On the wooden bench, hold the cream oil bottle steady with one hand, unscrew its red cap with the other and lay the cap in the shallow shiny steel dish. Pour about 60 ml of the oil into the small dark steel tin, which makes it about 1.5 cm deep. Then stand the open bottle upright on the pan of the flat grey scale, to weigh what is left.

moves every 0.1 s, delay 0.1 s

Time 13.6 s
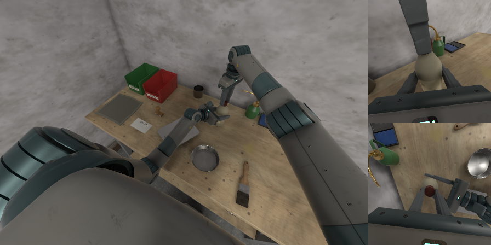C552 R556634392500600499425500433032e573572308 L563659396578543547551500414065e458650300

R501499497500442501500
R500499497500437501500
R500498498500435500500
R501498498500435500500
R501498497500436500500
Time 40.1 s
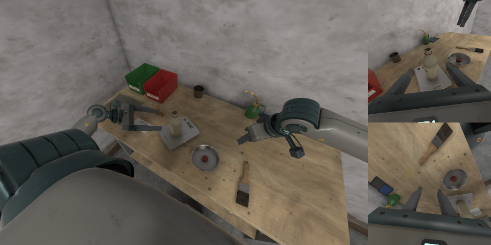C552 R566626327494595529402500479052e642572263 L468635363587542524527500404108e372620271

hold
hold
hold
hold
hold
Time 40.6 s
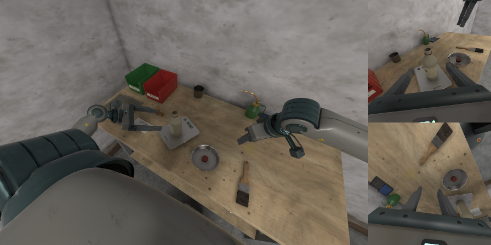C552 R566626327494595529402500479052e642572263 L468635363587542524527500404108e372620271

done
